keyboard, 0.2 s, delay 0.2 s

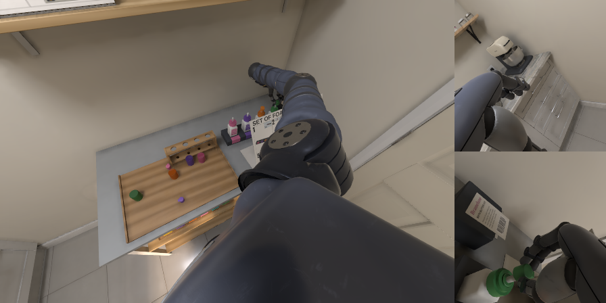R 280 530 715, 27 94 -20, 93 -21 29, 13, tips 14 30 124, 23 59 125, 6 59 125, -10 43 56, -22 42 51. L -553 317 -188, -33 94 10, 90 34 -26, 96, tips 15 12 123, 21 -106 124, 4 -106 125, -13 -107 122, -28 -104 102. Base. Head -54 55. Camera 708, 0 82 57, 100 0 0

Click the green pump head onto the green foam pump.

R> r1 s1 x13 middle 0 -1 -1
